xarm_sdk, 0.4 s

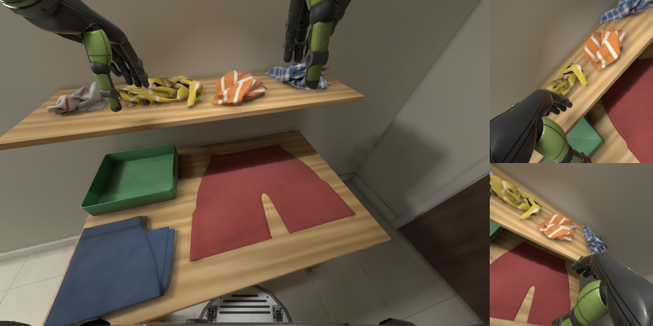R 352 -74 542, 0 0 -100, 100 2 0, 89, tips 15 -5 124, 21 98 126, 4 99 125, -12 99 122, -28 99 105. L 416 220 478, 0 0 -100, -100 0 0, 89, tips 15 5 124, 21 -98 126, 4 -99 125, -12 -100 122, -28 -99 105. Base. Head 0 46. Camera 102 2 605, 70 0 -72, 0 -100 0
right.set_servo_cartesian([352.0, -74.1, 542.5, -179.8, 0.1, 91.3])
right.set_gripper_position(785)
right.move_thumb(15.2, -4.9, 124.3)
right.move_index(21.0, 98.2, 125.5)
right.move_middle(4.0, 99.3, 125.3)
right.move_ring(-12.5, 99.4, 121.7)
right.move_little(-28.2, 99.2, 105.0)
left.set_servo_cartesian([416.3, 219.6, 478.3, 179.8, -0.1, -90.0])
left.set_gripper_position(786)
left.move_thumb(15.2, 5.1, 124.3)
left.move_index(21.0, -98.2, 125.5)
left.move_middle(4.0, -99.2, 125.3)
left.move_ring(-12.5, -99.6, 121.6)
left.move_little(-28.2, -99.3, 105.0)
base.move(0.0, 0.0, 0.0)
head.move(-0.1, 45.8)

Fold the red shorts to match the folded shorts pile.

right.set_servo_cartesian([348.2, -85.3, 511.4, -179.8, -0.3, 94.5])
right.set_gripper_position(598)
right.move_thumb(15.1, 5.9, 124.4)
right.move_index(21.0, 88.6, 125.7)
right.move_middle(4.0, 88.6, 125.3)
right.move_ring(-12.5, 89.5, 121.7)
right.move_little(-28.0, 93.3, 107.9)
left.set_servo_cartesian([408.6, 200.9, 422.2, 179.8, -0.2, -90.0])
left.set_gripper_position(606)
left.move_thumb(15.2, -5.4, 124.4)
left.move_index(21.0, -88.0, 125.6)
left.move_middle(4.0, -89.6, 125.3)
left.move_ring(-12.5, -89.7, 121.6)
left.move_little(-27.2, -92.7, 107.8)
